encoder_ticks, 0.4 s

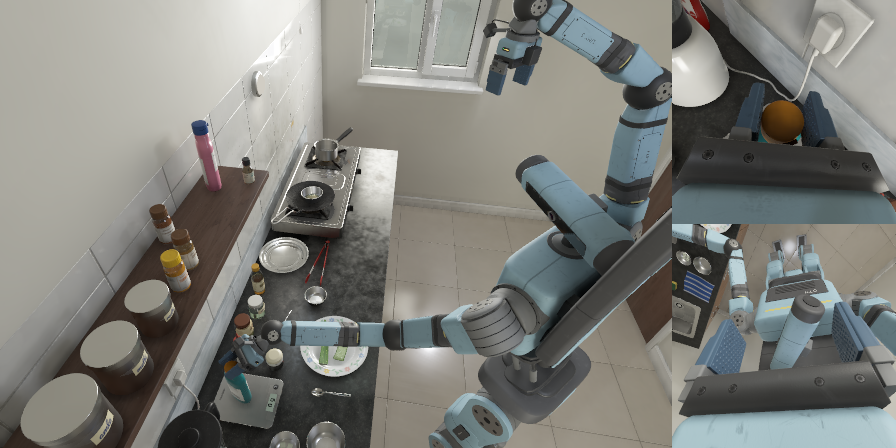R joints 166 2 -116 60 -14 115 -123, 354 14 1906, 0 0 -100, 0 -100 0, 94. L joints 36 1 59 80 -70 -42 43, 523 807 1134, 5 92 -38, 100 -6 0, 40. Torso joints 569. Camera -172 904 2288, 60 -44 -67, -58 -81 1
3942,2070,727,2728,1885,3358,649,94,2454,2060,2721,2960,1254,1575,2537,40,569

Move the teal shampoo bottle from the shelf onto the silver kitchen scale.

3941,2068,727,2726,1885,3358,649,94,2453,2061,2721,2957,1254,1576,2540,34,569
